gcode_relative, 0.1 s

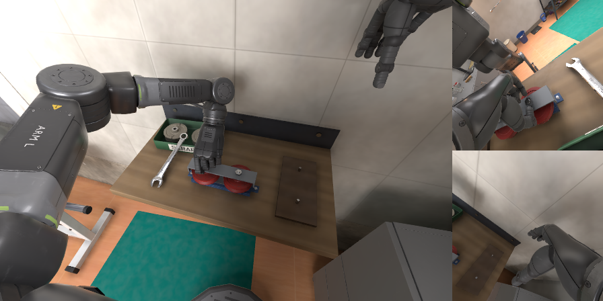R 473 -160 1263, 0 0 -100, 100 0 0, 96, tips 15 -12 123, 21 106 124, 4 106 125, -13 107 122, -28 104 102. L 428 156 946, 0 1 -100, 100 -1 0, 16, tips 17 -25 106, 17 -67 108, 6 -44 66, -10 -40 58, -22 -41 53. Base. Head 14 46. Camera 82 -3 1415, 66 18 -73, 24 -97 -2

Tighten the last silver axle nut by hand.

T1 G91 G1 X0.0 Y0.6 Z0.1
T2 G91 G1 X0.5 Y0.6 Z-0.4 A0.0 B0.0 C12.2 S15.2
T2 M100 (middle) 0.0 -0.4 1.6
T2 M100 (little) 0.3 1.1 1.3
